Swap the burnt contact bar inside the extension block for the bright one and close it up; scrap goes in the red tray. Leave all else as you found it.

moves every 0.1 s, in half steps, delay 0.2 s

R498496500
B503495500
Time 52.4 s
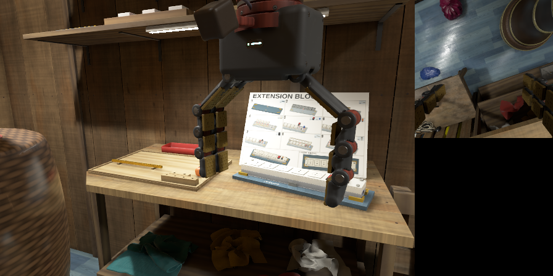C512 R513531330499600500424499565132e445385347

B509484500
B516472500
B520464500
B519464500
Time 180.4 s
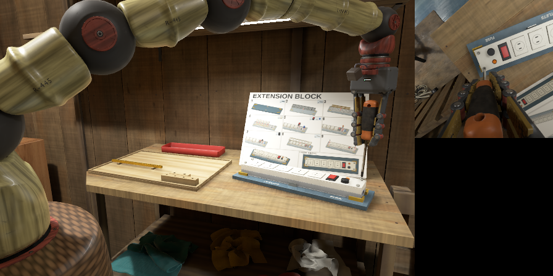C512 R601543434500600500465500594026e504465394

R493496494500614498500
R491494496500616498500
R491494496502616500500
R491498496502614500500
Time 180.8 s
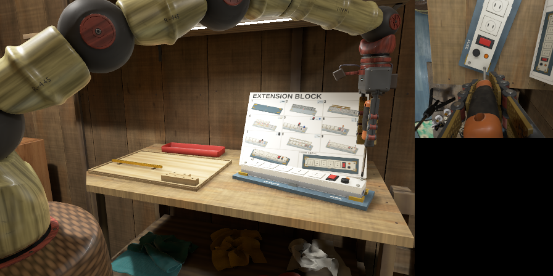C512 R601542433500600499549500587026e503464394

R490498498500614500500
R490496500500608500500
R492494500500568498500
hold
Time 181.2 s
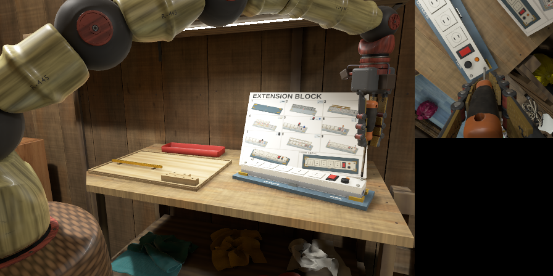C512 R600543432499600500598501522026e502463393

R496494499500504500500
hold
hold
R496506499
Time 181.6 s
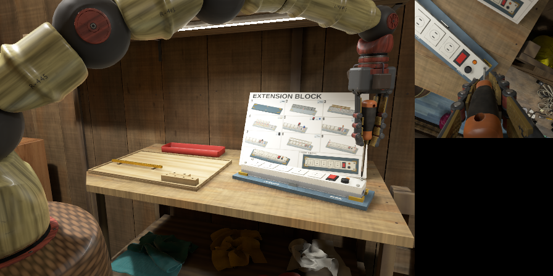C512 R600542432500600500599500511027e502462393

R496512499500492500500
R498508500500452500500
R500500500500408500500
R500500500500388500500
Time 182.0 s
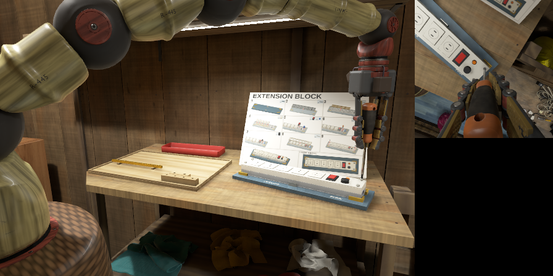C512 R600544432500600500597500526027e502463393

R502500500500384500500
R502500502500384500500
R500500502500384500500
R499500504500382500500
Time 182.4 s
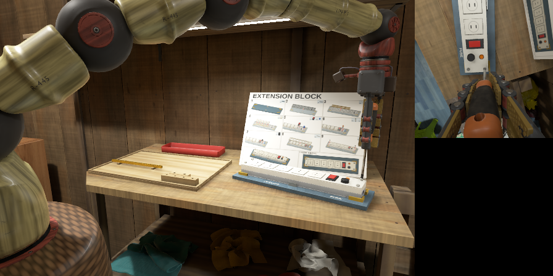C512 R601544433500600499544501590027e503465394

R497500503500382500500
R497500505500384500500
R495500505500384500500
R495500505500382500500
